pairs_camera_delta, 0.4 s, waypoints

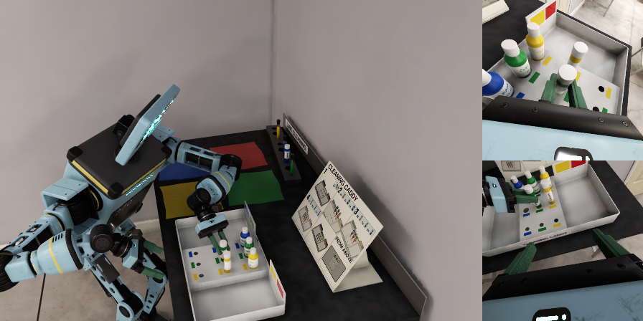R -271 337 1484, 77 46 44, 17 51 -84, 110. L -64 323 1626, 45 84 -29, -84 30 -45, 23. Base. Camera 1216, -2 -85 -53

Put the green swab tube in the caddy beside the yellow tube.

R: position x=+0 y=-1 z=+0 | L: position x=+0 y=+5 z=+3 rotation rx=+0.1 ry=-0.4 rz=-0.3 grip=-7 | base forward=+0 left=+0 turn_left=+0.0
